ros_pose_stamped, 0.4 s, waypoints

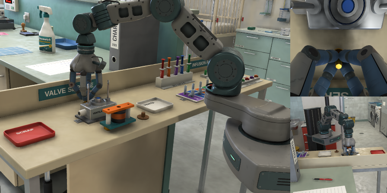R 639 -244 51, 0 0 -100, 100 1 0, 7, tips 0 -13 157, 13 0 157, 0 14 157, -13 0 157. Base. Camera 437 852 439, -1 -94 -33, -100 -1 6
pose: {position: {x: 0.6388, y: -0.2439, z: 0.0506}, orientation: {x: -0.705, y: -0.709, z: 0.001, w: 0.000}}
gripper: {position: 0.0074}
thumb: {thumb_x: 0.0000, thumb_y: -0.0129, thumb_z: 0.1570}
index: {index_x: 0.0130, index_y: 0.0000, index_z: 0.1570}
middle: {middle_x: 0.0000, middle_y: 0.0135, middle_z: 0.1574}
ring: {ring_x: -0.0134, ring_y: 0.0000, ring_z: 0.1571}
base: {forward: 0.0000, left: 0.0000, turn_left: 0.000}

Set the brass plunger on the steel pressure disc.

pose: {position: {x: 0.5991, y: -0.1944, z: 0.1250}, orientation: {x: -0.705, y: -0.709, z: 0.001, w: 0.000}}
gripper: {position: 0.0000}
thumb: {thumb_x: 0.0000, thumb_y: -0.0057, thumb_z: 0.1536}
index: {index_x: 0.0018, index_y: 0.0000, index_z: 0.1510}
middle: {middle_x: 0.0000, middle_y: 0.0016, middle_z: 0.1509}
ring: {ring_x: -0.0014, ring_y: 0.0000, ring_z: 0.1508}
